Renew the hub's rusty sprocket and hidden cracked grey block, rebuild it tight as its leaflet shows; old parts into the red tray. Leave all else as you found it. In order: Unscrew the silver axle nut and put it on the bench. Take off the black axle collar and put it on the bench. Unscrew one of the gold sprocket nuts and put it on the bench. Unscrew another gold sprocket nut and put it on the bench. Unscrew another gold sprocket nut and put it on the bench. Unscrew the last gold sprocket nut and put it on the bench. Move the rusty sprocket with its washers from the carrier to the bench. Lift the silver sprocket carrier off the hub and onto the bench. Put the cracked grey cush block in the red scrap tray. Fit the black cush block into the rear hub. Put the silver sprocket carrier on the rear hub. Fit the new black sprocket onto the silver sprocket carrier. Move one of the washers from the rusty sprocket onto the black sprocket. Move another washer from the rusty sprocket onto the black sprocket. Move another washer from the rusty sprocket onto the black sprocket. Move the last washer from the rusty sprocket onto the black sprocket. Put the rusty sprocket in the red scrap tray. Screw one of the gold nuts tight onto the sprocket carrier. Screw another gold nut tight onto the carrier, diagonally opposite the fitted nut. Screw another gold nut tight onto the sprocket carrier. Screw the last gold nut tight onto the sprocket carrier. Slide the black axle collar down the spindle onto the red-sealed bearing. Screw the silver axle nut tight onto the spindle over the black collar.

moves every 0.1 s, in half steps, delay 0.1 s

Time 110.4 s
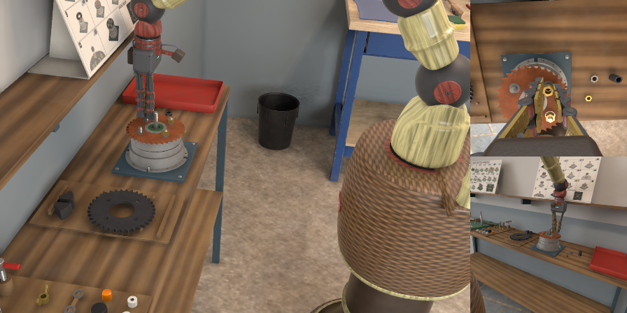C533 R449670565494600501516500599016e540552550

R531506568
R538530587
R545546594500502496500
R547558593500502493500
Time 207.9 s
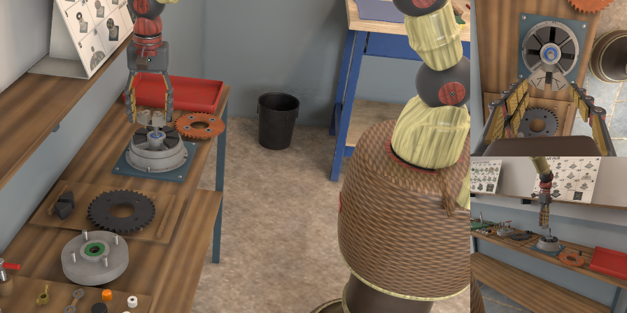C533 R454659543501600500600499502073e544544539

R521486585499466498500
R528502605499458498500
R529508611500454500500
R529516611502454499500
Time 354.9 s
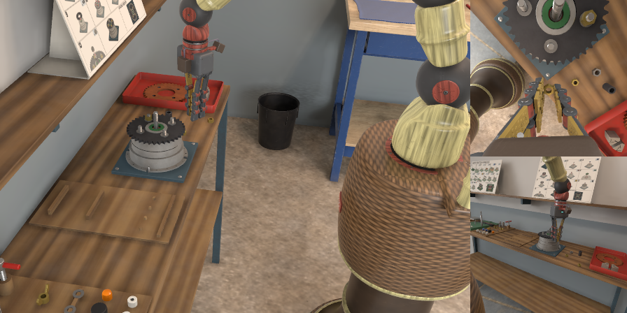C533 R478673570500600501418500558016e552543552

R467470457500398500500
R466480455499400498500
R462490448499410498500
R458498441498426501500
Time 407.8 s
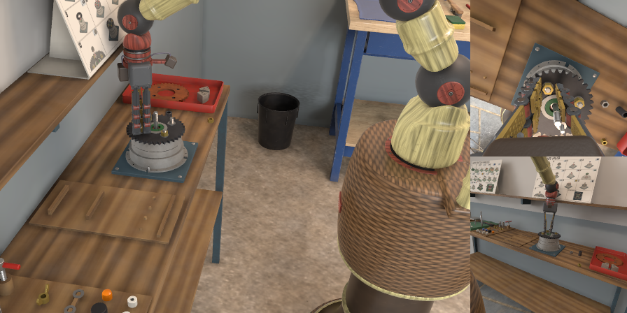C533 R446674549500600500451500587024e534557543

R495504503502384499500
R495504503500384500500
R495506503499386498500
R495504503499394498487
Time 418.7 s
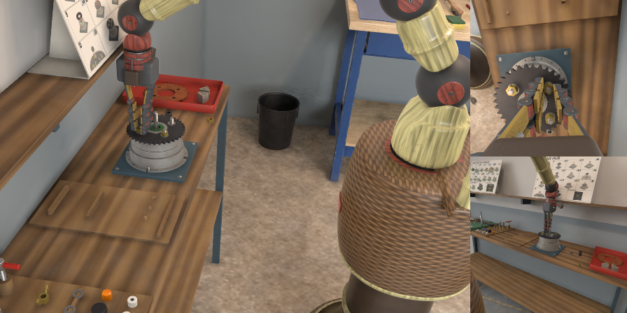C533 R446674549499600500402499522017e534557543

hold
hold
R497504502499522498500
R497504502499544498500
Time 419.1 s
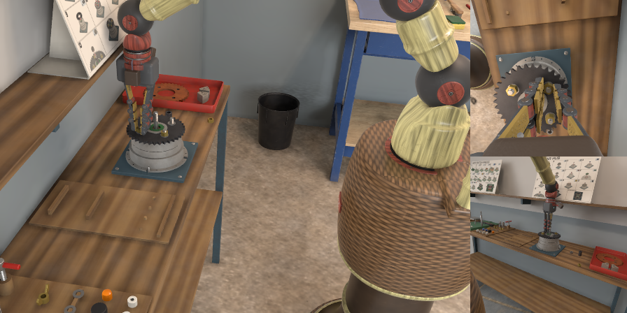C533 R446674549500600500404500528016e534557543

R497504502500550500500
R497504502500550500500
R497504502500550500500
R497504502500550500500
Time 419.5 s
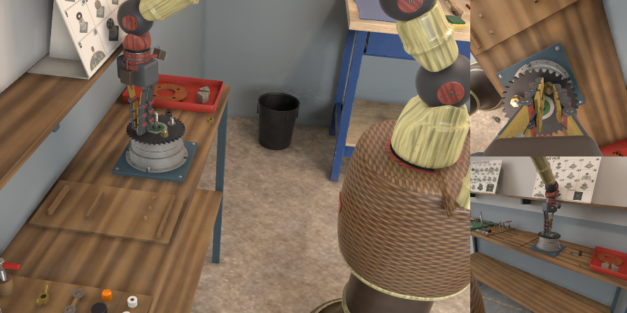C533 R446674549500600500422500562016e534557543

R497504502500552500500
R497504502500552500500
R497504502498550501500
R497504502498550501500
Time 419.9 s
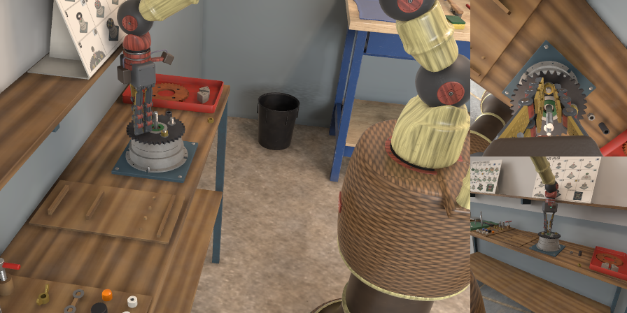C533 R446674549500600500451500587016e534557543

R497504502499550498500
R497504502499550498500
R498504501500550500500
R498504501500550500500
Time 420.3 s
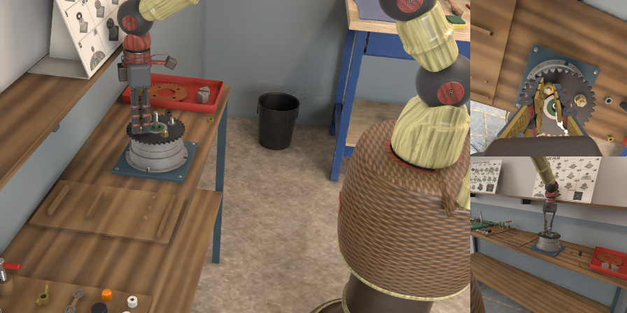C533 R446674549500600500492500600016e534557543

R498504501499552498500
R497504502499552498500
R497504502499550498500
R498504501500550500500
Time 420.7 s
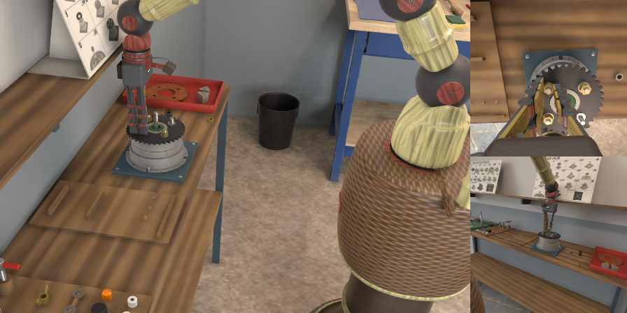C533 R446674549500600500525500597016e534557543

R497504499500552500500
R499502503500498500500
hold
hold
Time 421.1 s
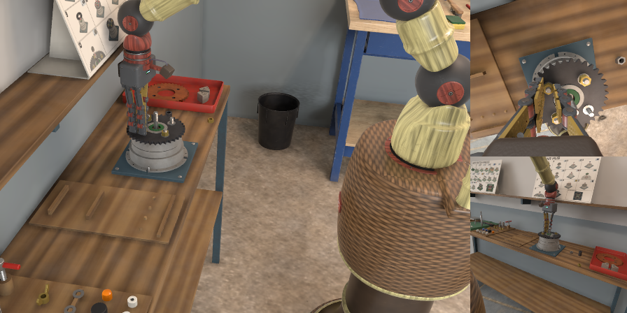C533 R447674548500600500534500594016e534557542

hold
hold
R494502506499514498500
R491500505499528498500
R495500503499522498500
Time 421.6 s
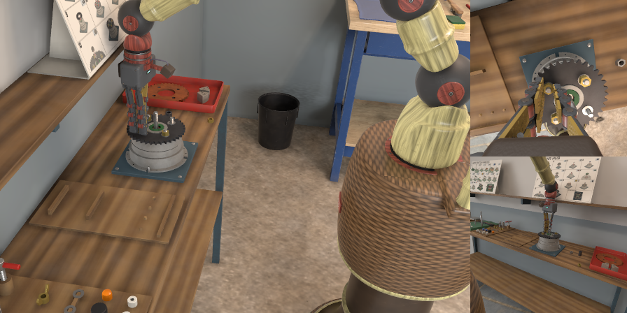C533 R446674549501600500543500590016e534557543

R496500500500510500500
hold
hold
R499502503500500500500
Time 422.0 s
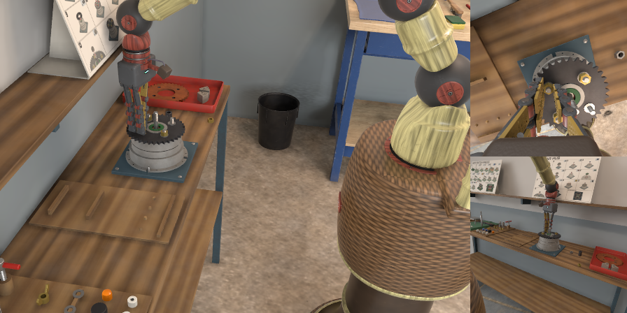C533 R446674549501600500546500589016e534557543

hold
hold
hold
R498504504499500498510
hold
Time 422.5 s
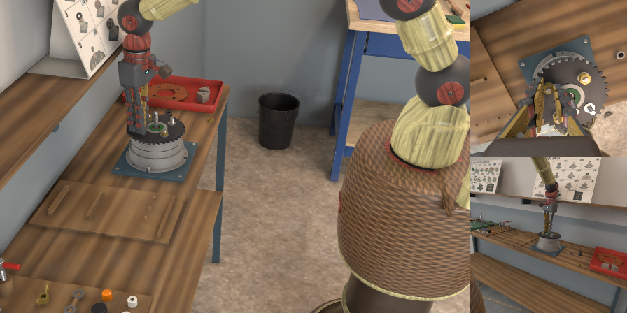C533 R446674549500600500545500589016e534557543

hold
hold
hold
hold
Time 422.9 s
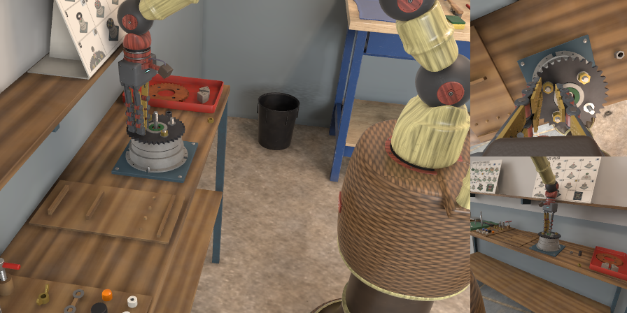C533 R447674549500600500545500589026e534557543

hold
R497504502
hold
hold
hold
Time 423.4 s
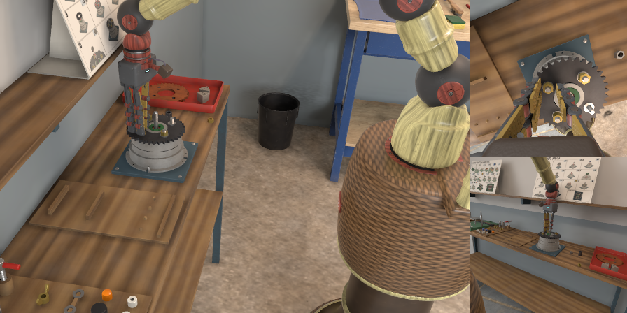C533 R446674549500600500545500589026e534557543

R494504501500490500500
R494502501500476500500
R495498503501462502500
R495492503501458506500
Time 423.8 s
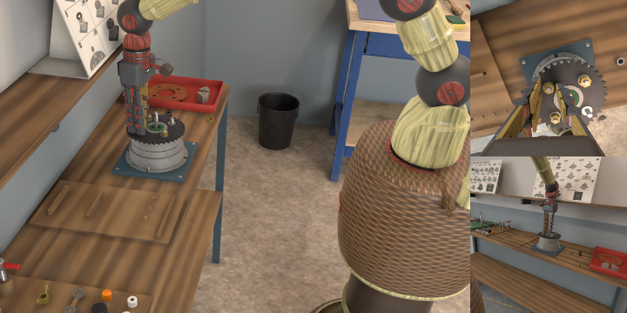C533 R446673549499600500530500595026e534557543

R498480504501470509500
R499470505501486509504
R501462506501494506500
R503460512502498503500
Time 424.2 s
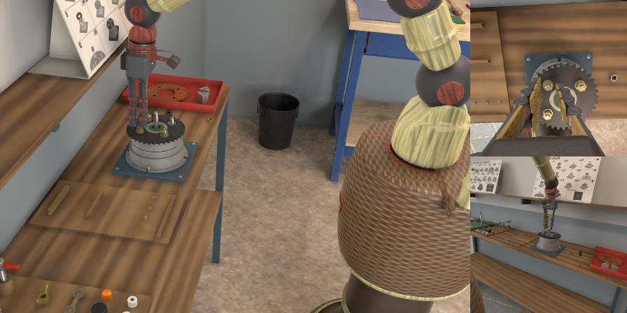C533 R447667550493600501515500599026e539551542

R518466534501500502500
R534480557
R549500578
R558516589
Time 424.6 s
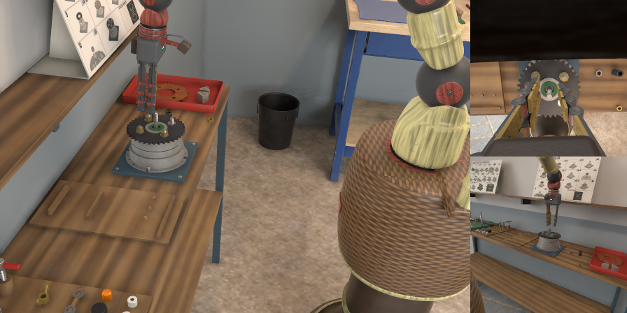C533 R456662563491600501515500599030e546545546

R559536590500500496500
R557548587
R553556585500500493500
R555556584500500493500
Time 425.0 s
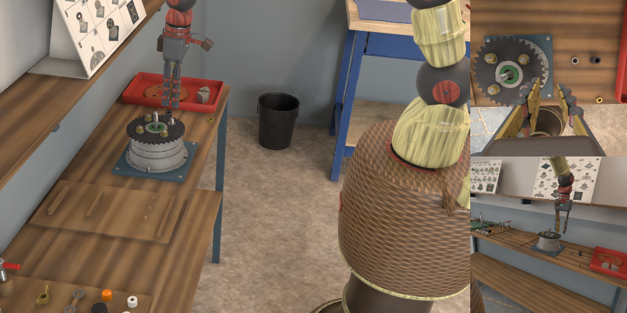C533 R469671581494600500515500599030e550546556

R554556586500502493500
R556556585
R556556585500500493500
R555554584
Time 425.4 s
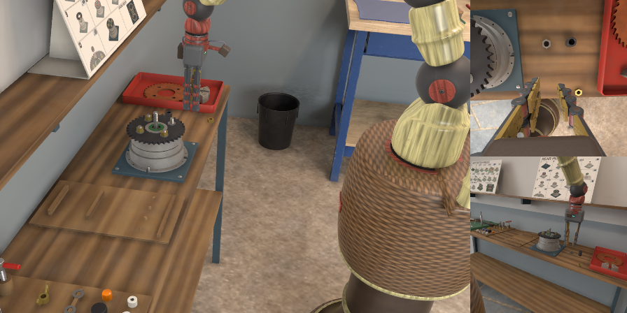C533 R481681597497600500516501599030e551551566

R547554574501500495500
R538550559
R520536537501500497500
R506522517501500497500
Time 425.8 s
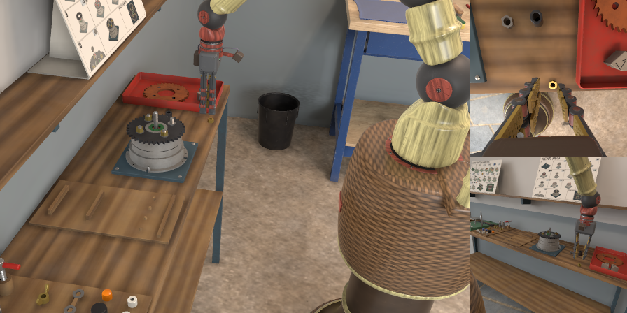C533 R490691609500600499515501599030e551556574

R498510508
hold
hold
hold
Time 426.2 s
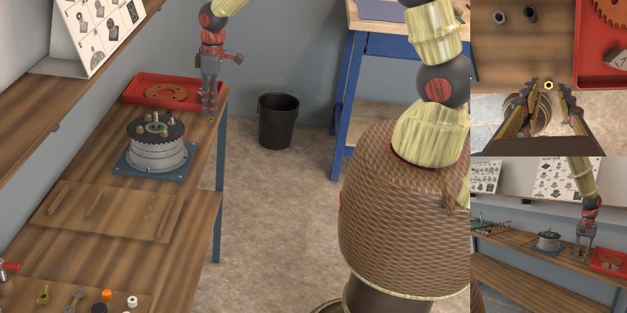C533 R491692610500600500515500599030e551557575

hold
hold
R496504505
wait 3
R497510502
R497516502
R498524501
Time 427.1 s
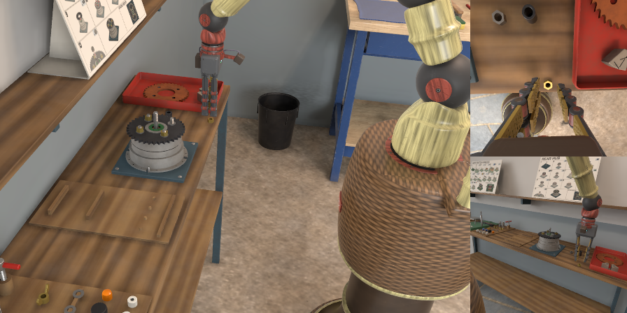C533 R491693610500600500515500599030e551557575

R497528502500502500500
R497528502
R497524502
R497520502
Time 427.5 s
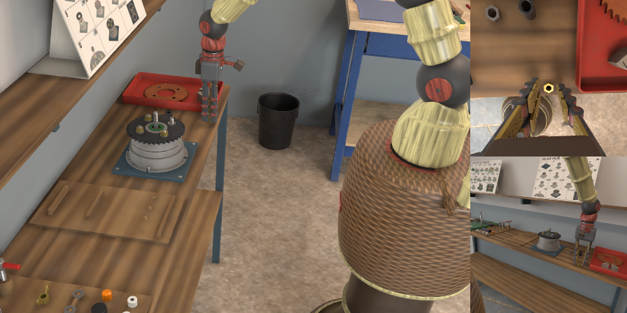C533 R491698610500600500516500599030e549560576

R498514504
R496508505
hold
R497504502500500500481
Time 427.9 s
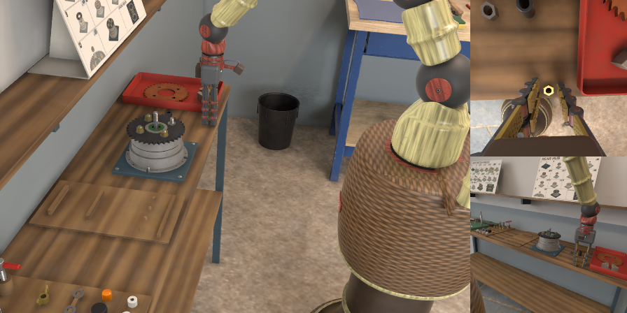C533 R491699610500600500516500599030e549561576

hold
hold
hold
hold
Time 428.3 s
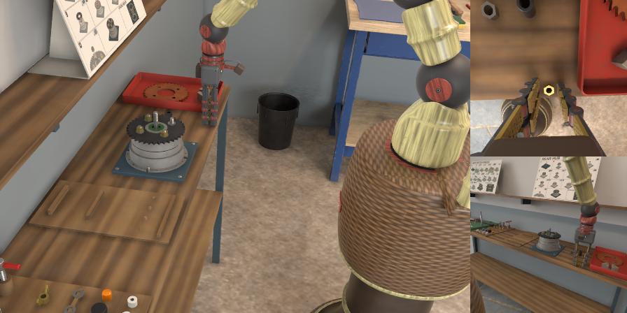C533 R491699610500600500516500599026e549561576

hold
hold
hold
hold
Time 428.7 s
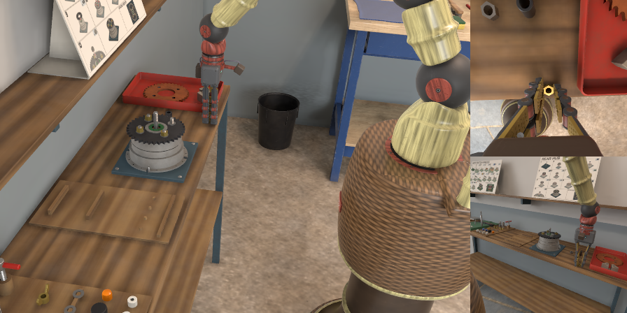C533 R491699610500600500516500599017e549561576

R496504505499500498493
R496504505499500498504
hold
R497504502
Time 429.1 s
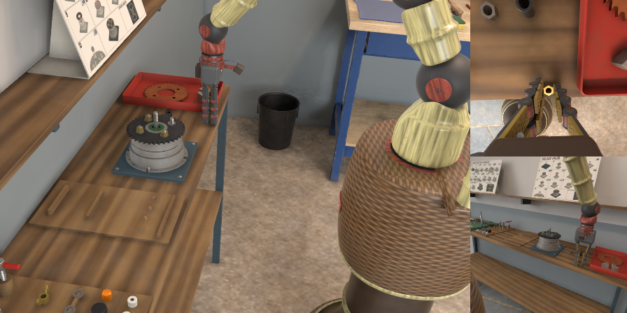C533 R491699610500600500516500599016e549561576

hold
hold
R497504502500500500500
hold
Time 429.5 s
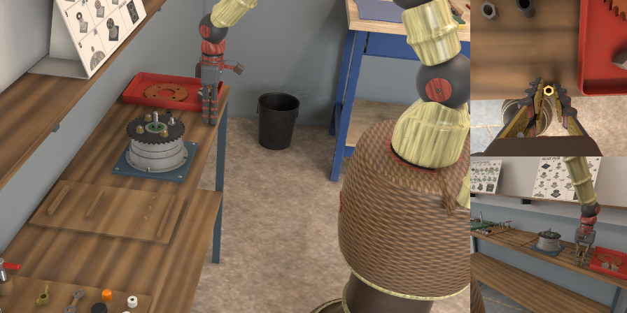C533 R491699610500600500516500599016e549561576

hold
R496504505
hold
hold
R495496503
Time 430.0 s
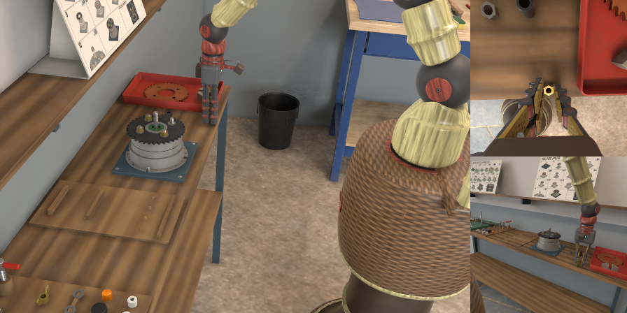C533 R491699610500600500516500599016e549561576

R495486503
R497472502500498500500
R495462499499492498500
R488456488499474498500
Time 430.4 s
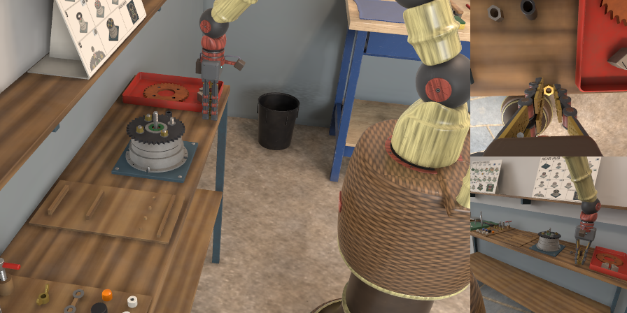C533 R491693609500600500513500599016e551557575

R480460475499450498500
R472466461500424500500
R466470448500404500500
R466472443499396498500
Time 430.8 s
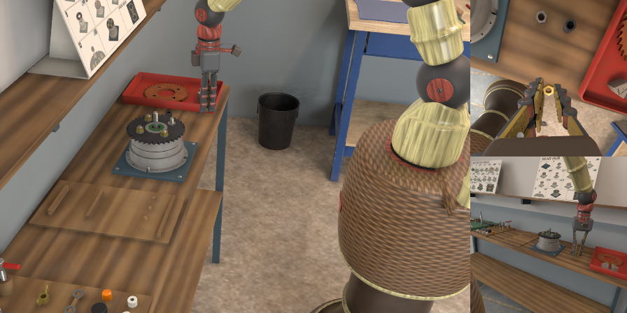C533 R486685601500600500461500592016e551552568

R466470443499394498500
R464470444498394501500
R464470444498396501500
R464470444498396501500
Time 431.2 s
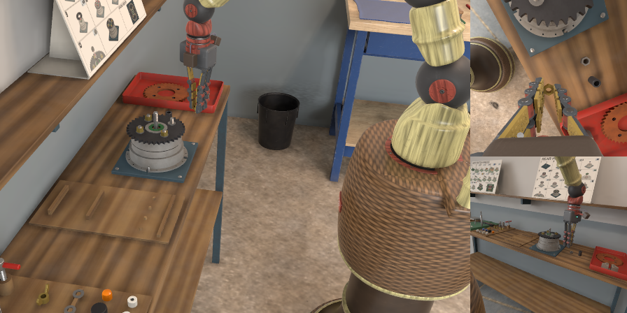C533 R478676586500600500404500527016e551548561

R465472442499398498500
R462470437499412498500
R458468430498432501500
R455476425498460501500
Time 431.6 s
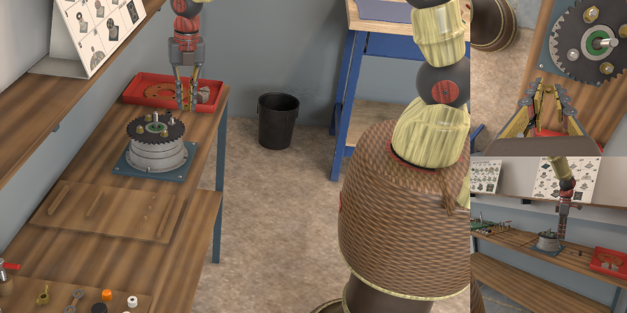C533 R472670573500600500404500472016e550545553

R457486428499484498500
R468498451499496498500
R481508476
R492510495
